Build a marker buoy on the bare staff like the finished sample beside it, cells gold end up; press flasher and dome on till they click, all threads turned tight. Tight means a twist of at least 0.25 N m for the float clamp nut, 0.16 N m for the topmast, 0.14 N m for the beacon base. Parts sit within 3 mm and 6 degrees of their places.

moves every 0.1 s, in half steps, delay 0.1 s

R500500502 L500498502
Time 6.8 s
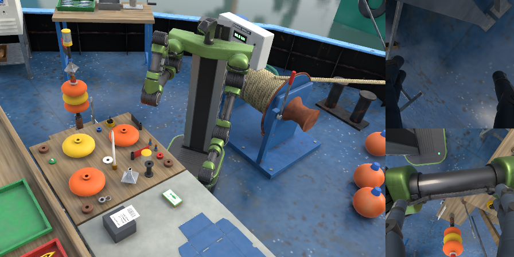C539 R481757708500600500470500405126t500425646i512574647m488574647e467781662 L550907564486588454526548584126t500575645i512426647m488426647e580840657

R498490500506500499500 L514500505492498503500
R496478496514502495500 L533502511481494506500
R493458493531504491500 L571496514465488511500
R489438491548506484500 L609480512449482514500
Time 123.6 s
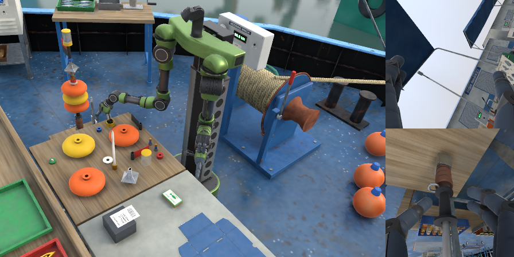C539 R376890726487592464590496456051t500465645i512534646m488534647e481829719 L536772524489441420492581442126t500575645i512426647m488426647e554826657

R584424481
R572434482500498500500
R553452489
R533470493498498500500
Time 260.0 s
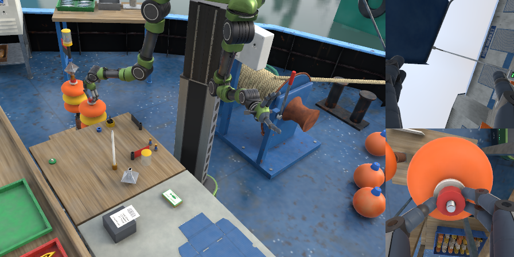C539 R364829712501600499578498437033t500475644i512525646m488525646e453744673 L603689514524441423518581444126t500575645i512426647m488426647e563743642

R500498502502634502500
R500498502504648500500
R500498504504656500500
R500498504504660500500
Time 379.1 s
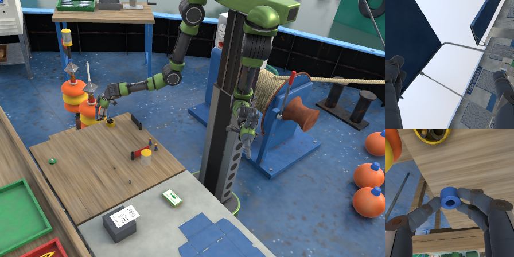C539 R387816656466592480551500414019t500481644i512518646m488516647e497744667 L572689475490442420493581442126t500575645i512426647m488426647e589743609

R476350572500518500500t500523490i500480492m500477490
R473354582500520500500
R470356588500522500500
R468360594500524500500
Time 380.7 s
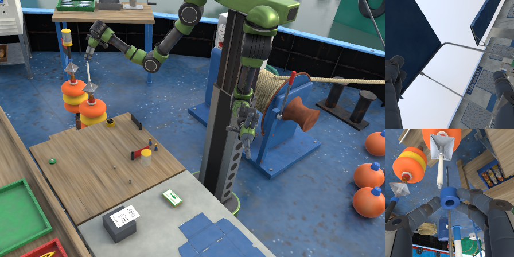C539 R366748710461592498503499400019t500480644i512518646m488515646e466731679 L572689475490441420493581442126t500575645i512426647m488426647e589743609

hold
hold
R502498502
hold
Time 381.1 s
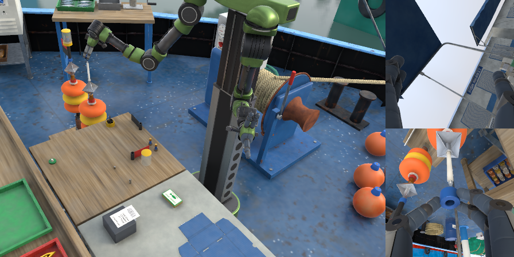C539 R364749712461592500499500400019t500480644i512518646m488515646e465730680 L572689475490441420493581442126t500575645i512426647m488426647e589743608

hold
R502506498496500496500
R500512496495500492500
R500520496493500491500
R502524496495500493500
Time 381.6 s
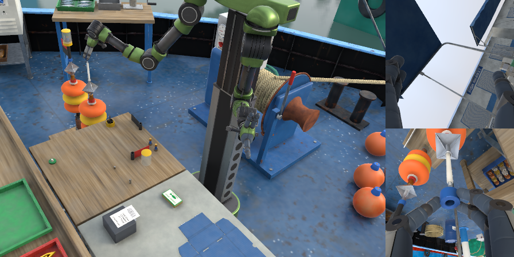C539 R364751712463593499499499400019t500480644i512518646m488515646e464730680 L572689475490441420493581442126t500575645i512426647m488426647e589743609

R502528498
R504532498
R504542498
R504556498
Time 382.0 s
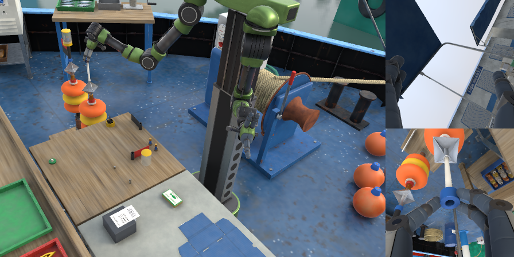C539 R364755712465594497499497400019t500480644i512518646m488515646e464730680 L572689475490441420493581442126t500575645i512426647m488426647e589743609

R502580500
R502602500
R504614500
R504614498
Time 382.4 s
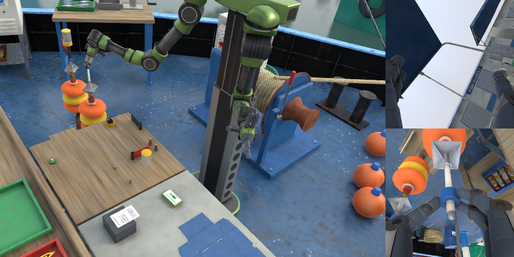C539 R364770712466594497499497400019t500480644i512518646m488515646e467732679 L572689475490441420493581442126t500575645i512426647m488426647e589743609

R504600498t500517494m500482492
R504582498
R504558498t500516495
R504538500500500500500i500487495m500483493
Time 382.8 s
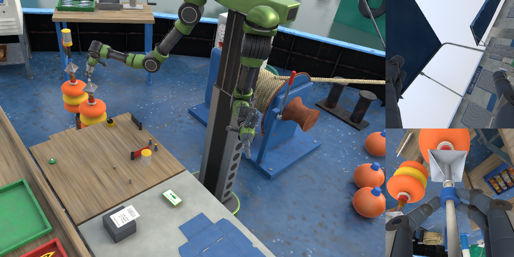C539 R364783712466594497499497400019t500480645i512518646m488515646e468732679 L572689475490441420493581442126t500575645i512426647m488426647e589743609

R504520500
R504510500
hold
hold
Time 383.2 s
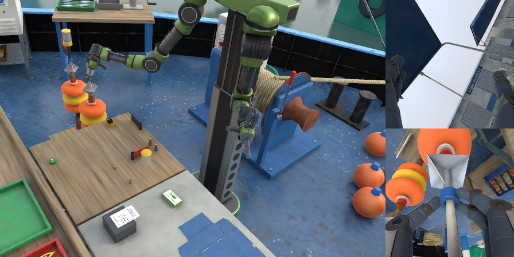C539 R364787712466594497499497400019t500480645i512517646m488515646e468732679 L572689475490441420493581442126t500575645i512426647m488426647e589743609

hold
Rt500509497i500494498m500492497
Rt500501500i500499500m500499500
Rt500498500i500501500m500501500
Rt500497500i500502500m500502500
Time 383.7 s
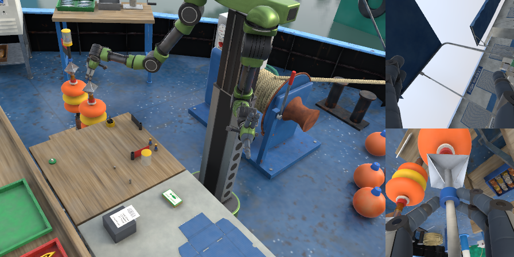C539 R364787712466594497499497400022t500478645i512519646m488516647e468732679 L572689475490442420493581442126t500575645i512426647m488426647e589743609

Rt500496500i500504500m500503500
R502498500t500492500i500508500m500511500
Ri500509500m500513500
Rt500496500m500510500
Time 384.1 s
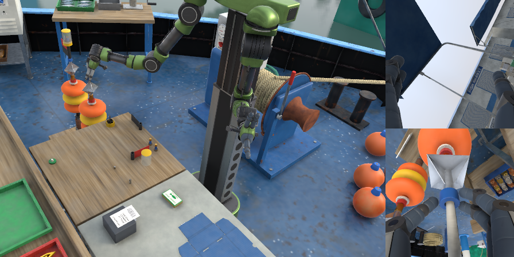C539 R364788712466594497499497400033t500473645i512524646m488522647e468732679 L572689475490441420493581442126t500575645i512426647m488426647e589743609

Rm500504500
hold
R506492499
R514482499
R524474498
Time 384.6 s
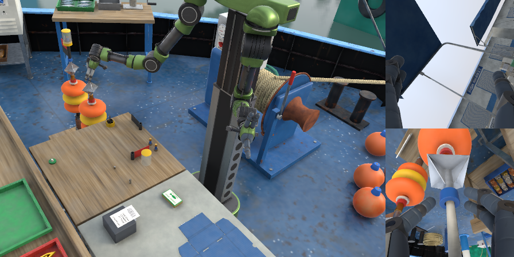C539 R364787712466594497499497400042t500470645i512529646m488529647e468732679 L572689475490441420493581442126t500575645i512426647m488426647e589743609

R530468499
R532466499
R532466501
R532466501
